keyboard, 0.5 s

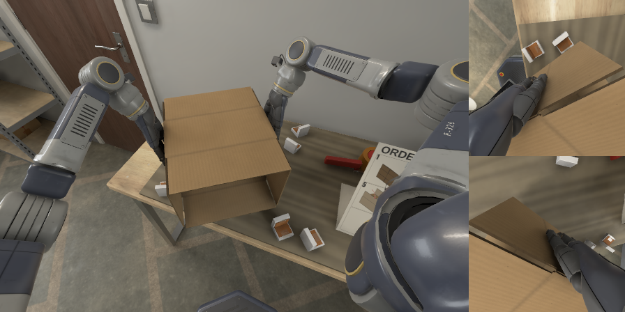R 36 420 462, -87 41 -28, 44 89 -5, 30, tips 56 104 74, 27 144 97, 4 154 102, -18 145 97, -40 123 85. L -137 419 422, 90 41 14, 37 -89 25, 29, tips 55 -104 74, 27 -143 97, 4 -153 102, -17 -144 98, -40 -123 85. Base. Head -20 50. Camera 679, 0 77 64, 100 0 0

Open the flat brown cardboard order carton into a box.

R> x16 ring 1 -1 0 L> x3 middle 0 -1 -1 B 10 19 -3.4
